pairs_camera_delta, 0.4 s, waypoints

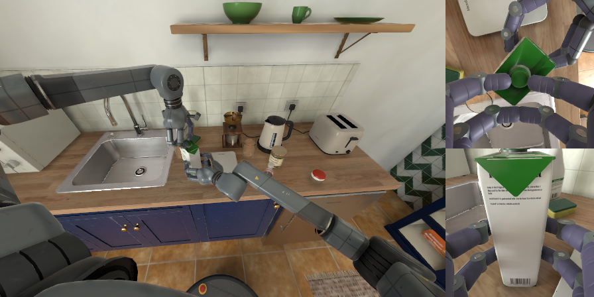R -136 68 711, -65 -26 71, 74 -45 50, 50, tips 22 -35 176, 22 34 175, -22 34 175, -22 -36 176. L -173 -23 654, 1 74 67, -15 67 -73, 18, tips 21 18 157, 22 -20 157, -22 -6 154, -22 6 154. Camera 610, 0 -74 -67

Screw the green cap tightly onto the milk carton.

R: position x=+0 y=+0 z=+0 grip=+2 thumb thumb_x=+0 thumb_y=-2 thumb_z=+0 index index_x=+0 index_y=+2 index_z=+0 middle middle_x=+0 middle_y=+2 middle_z=+0 ring ring_x=+0 ring_y=-2 ring_z=+0 | L: position x=+0 y=+2 z=+2 rotation rx=+0.0 ry=+1.5 rz=+1.9 grip=+2 thumb thumb_x=+0 thumb_y=+2 thumb_z=+0 index index_x=+0 index_y=-2 index_z=+0 middle middle_x=+0 middle_y=-9 middle_z=+0 ring ring_x=+0 ring_y=+9 ring_z=+1
